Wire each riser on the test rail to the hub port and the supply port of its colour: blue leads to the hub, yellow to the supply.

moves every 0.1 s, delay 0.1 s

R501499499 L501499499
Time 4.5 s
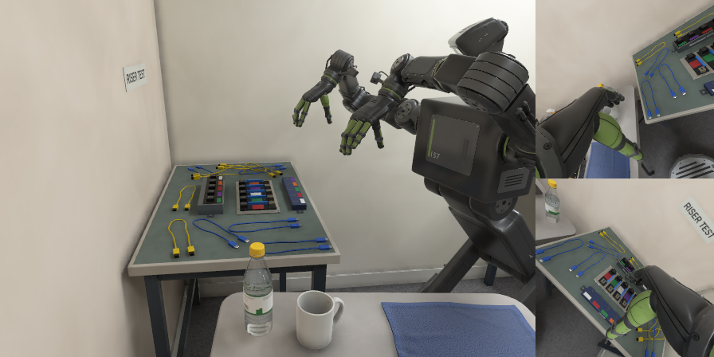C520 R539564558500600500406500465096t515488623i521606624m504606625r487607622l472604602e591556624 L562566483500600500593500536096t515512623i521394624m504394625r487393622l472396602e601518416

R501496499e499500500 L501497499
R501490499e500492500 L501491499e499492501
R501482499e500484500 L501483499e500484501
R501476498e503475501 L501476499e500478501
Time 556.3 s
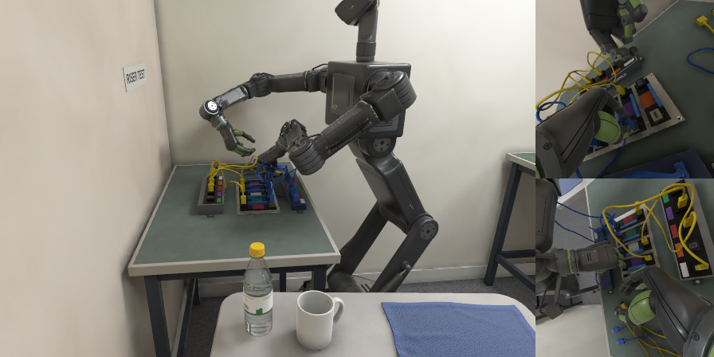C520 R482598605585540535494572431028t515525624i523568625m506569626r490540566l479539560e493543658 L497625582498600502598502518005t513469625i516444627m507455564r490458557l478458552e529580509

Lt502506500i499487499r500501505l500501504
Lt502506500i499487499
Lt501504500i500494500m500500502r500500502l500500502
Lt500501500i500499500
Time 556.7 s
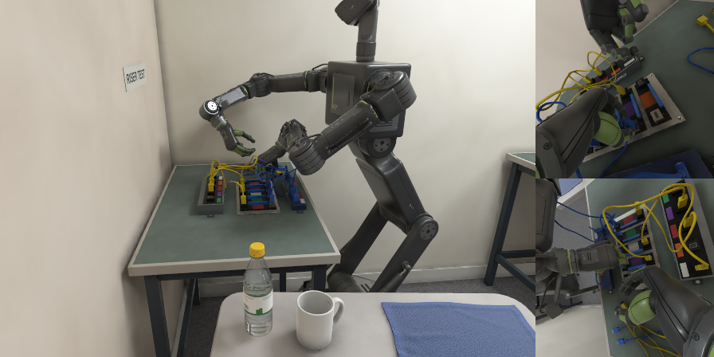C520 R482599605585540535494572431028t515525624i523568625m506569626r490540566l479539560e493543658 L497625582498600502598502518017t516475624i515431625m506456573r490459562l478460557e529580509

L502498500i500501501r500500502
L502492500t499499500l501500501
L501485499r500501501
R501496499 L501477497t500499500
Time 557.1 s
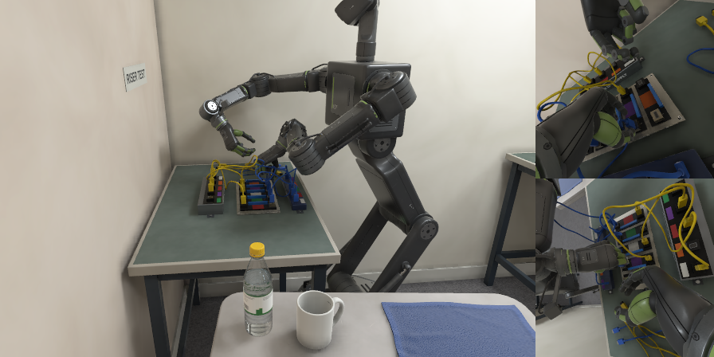C520 R482599605585540535494572431028t515525624i523568625m506569626r490540566l479539560e493543658 L497623582498600502598502518017t515475624i515431626m506456574r490459565l478460559e529580509

R500493499 L502469495r500501501
R499489499 L504461493e489482496
R498486499 L507456492l500501501e483468495
R498482500 L510452492e479456496
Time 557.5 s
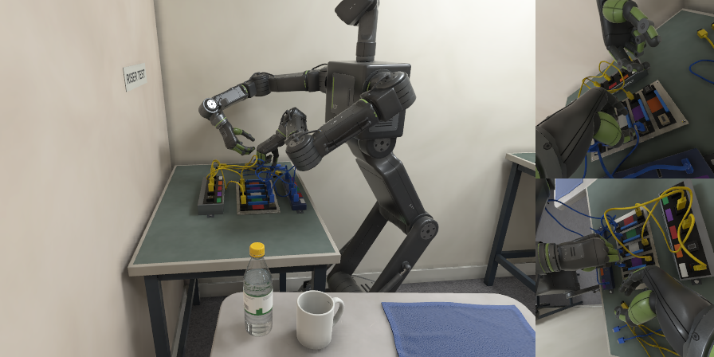C520 R481596605585541535494572431028t515525624i523568625m506569626r490540566l479539560e492542658 L498609580498600502598502518016t515475624i515431626m506456574r490460566l479460559e524571507

R497480499 L513452494e479449497
R497479499 L517455496e483451501
R498479499 L516459496e487452499
R498481499 L504464488e493454490
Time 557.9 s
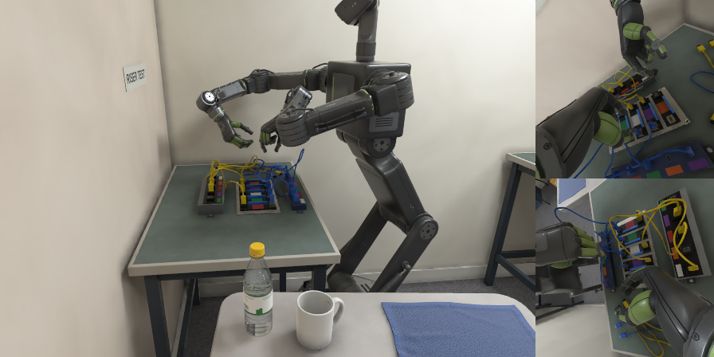C520 R480587605585541535494572431028t515525624i523568625m506569626r490540566l479539560e492538658 L503590578498600502598502518016t515475624i515431626m506456574r490460566l478461560e517551507

R498484499 L491469479e499455477
R498487498 L484472475e503455471
R500492499 L484474476e507456472
R502496500e500499498 L489481483e507468481
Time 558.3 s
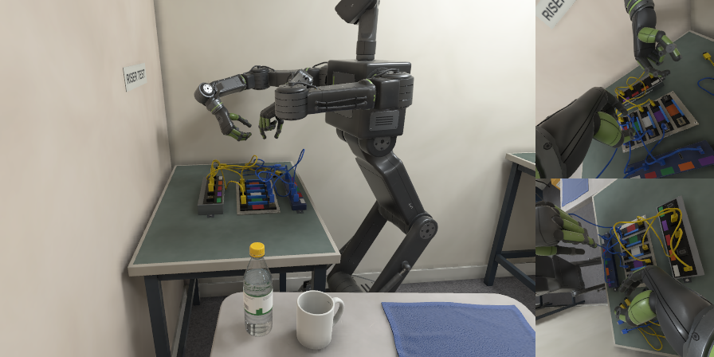C520 R478582604585541535494572431028t515525624i523568625m506569626r490540566l479539560e492536657 L499577570498600502598502518016t515475624i515431626m506456574r490460566l478461560e517531496

L495486490500501500500e506479489
R501498500 L498493495e503489494
Le502493498
L500498499
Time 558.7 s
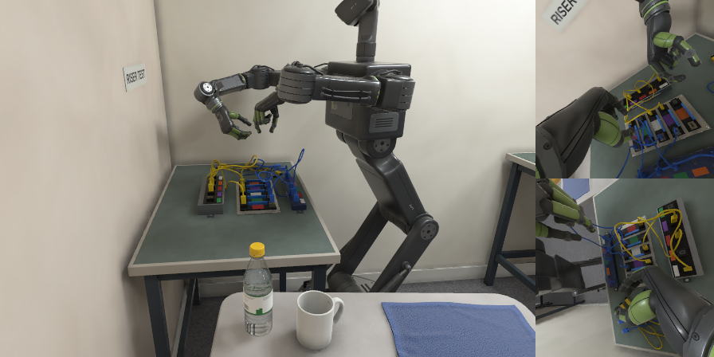C520 R478581605585540535494572431028t515525624i523568625m506569626r490540566l479539560e492535657 L496572566498600502598501518016t515475624i515431626m506456574r490460566l478461560e519524492

hold
hold
hold
B499501499
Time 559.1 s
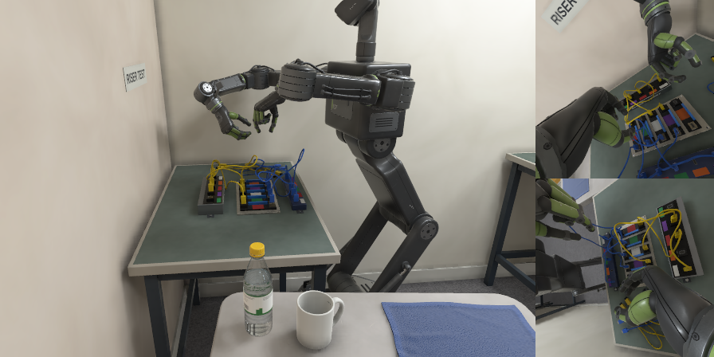C520 R478581605585540535494572431028t515525624i523568625m506569626r490540566l479539560e492535657 L496572566498600502598501518016t515475624i515431626m506456574r490460566l478461560e519524492

B494504493
B485512483
B475521470
B466529458
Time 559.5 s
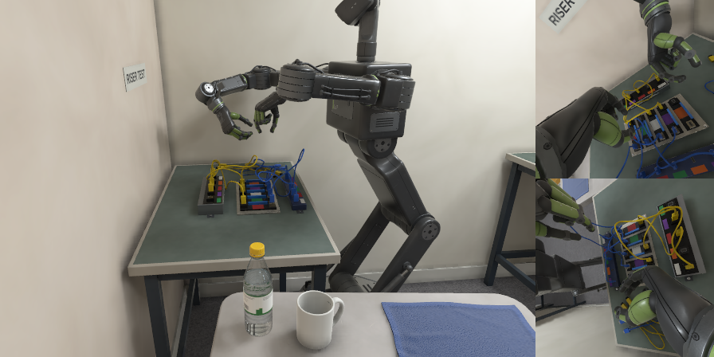C520 R483582607586540532492572431028t515525624i523568625m506569626r490540566l479539560e503535659 L499573567499600502599501514016t515475624i515431626m506456574r490460566l478461560e522524493

B458535450
B454539445
B452541442
B454540443
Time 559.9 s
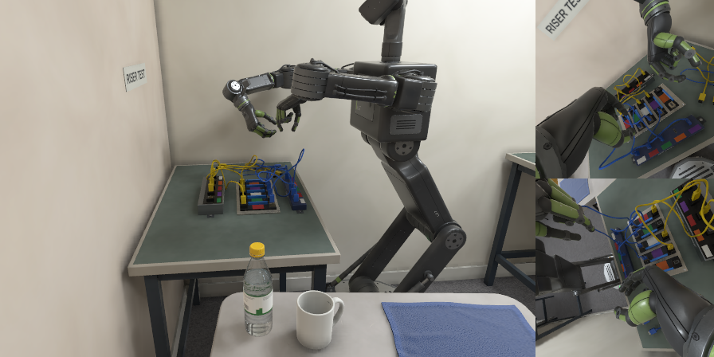C520 R512581611589541518481572433028t515525624i523568625m506569626r490540566l479539560e540535660 L523572570498600502600502499016t515475624i515431626m506456574r490460566l478461560e532524493

B457538447
B462533453
B469526462
L500500500 B478517474
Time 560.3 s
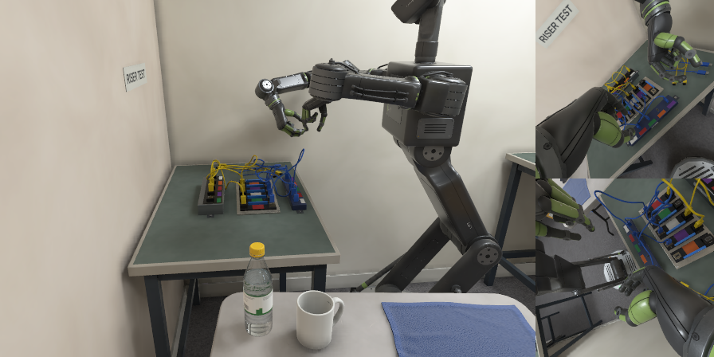C520 R540581611591541504471572437028t515525624i523568625m506569626r490540566l479539560e572536656 L543572569499600503599502484016t515475624i515431626m506456574r490460566l478461560e541524492

B489509487
hold
hold
hold
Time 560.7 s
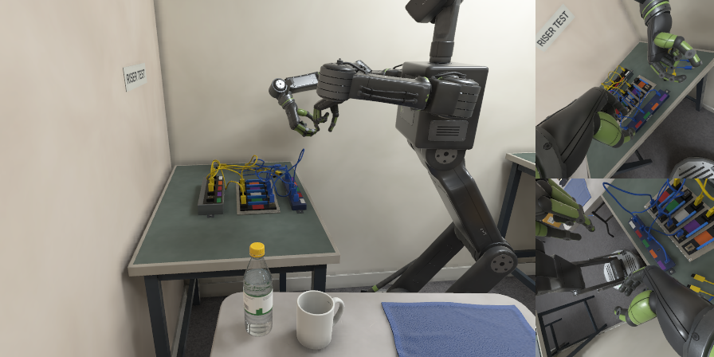C520 R546581611591541501469572438028t515525624i523568625m506569626r490540566l479539560e577536655 L548572568499600503598502480016t515475624i515431626m506456574r490460566l478461560e543524492

hold
hold
hold
hold
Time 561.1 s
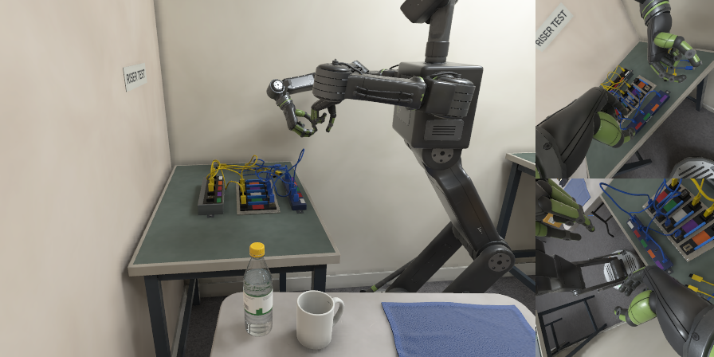C520 R545581611591540501469572438028t515525624i523568625m506569626r490540566l479539560e577535656 L548572569499600503598501480016t515475624i515431626m506456574r490460566l478461560e543524492

hold
R499500499501501500500t500499500i500501500m500501500
R493504498504506503500 L501499499
R486509497507512506500
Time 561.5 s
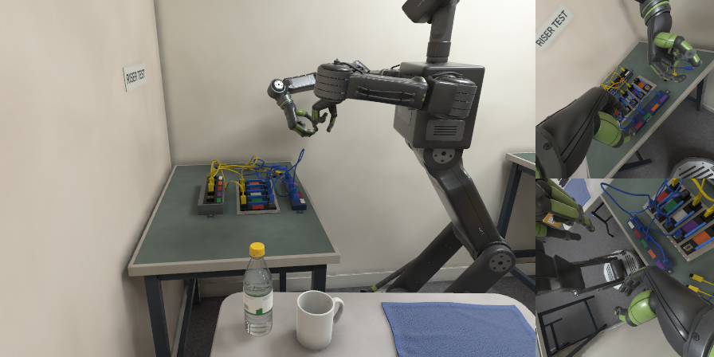C520 R545581611591541500468572439029t515525624i523568625m506569626r490540566l479539560e577535655 L548572569499600503598501481016t515475624i515431626m506456574r490460566l478461560e543524492

R480514500510517509500
R475517505513521511500
R473518511514524513500
R473518516514525513500
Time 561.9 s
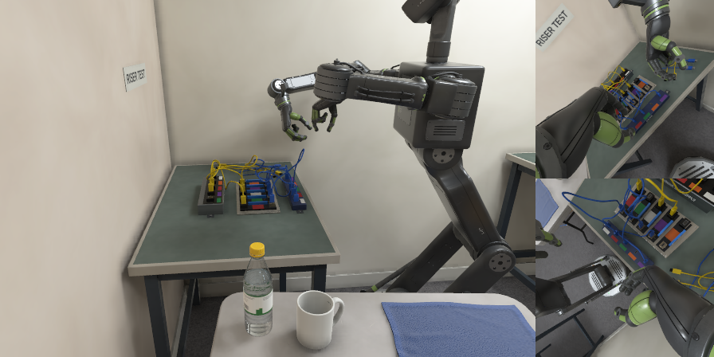C520 R535589612582554485444574463030t515524624i523569625m506570626r490540566l479539560e579535657 L548572568499600503598501481016t515475624i515431626m506456574r490460566l478461560e543524492

R475517520514524513500
R477516522515524513500e510494508
R479516524515525513500e510492508
R480516525515525513500e509496507
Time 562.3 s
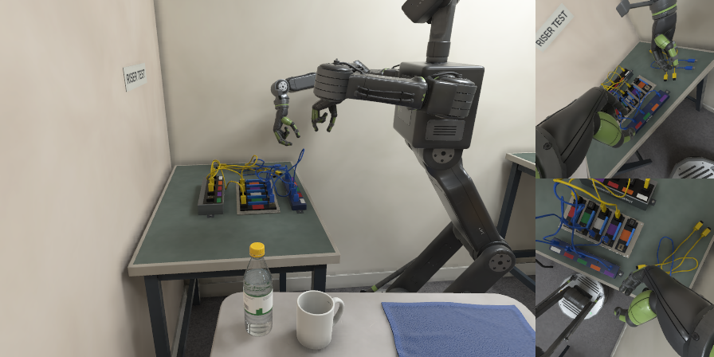C520 R523597621562574472424565502030t515524624i523569625m506570626r490540566l479539560e584532661 L548572569499600503598501480016t515475624i515431626m506456574r490460566l478461560e543524492

R482516527515524512500
R484516528515524512500
R486516529515525513500
R488518529514525513500
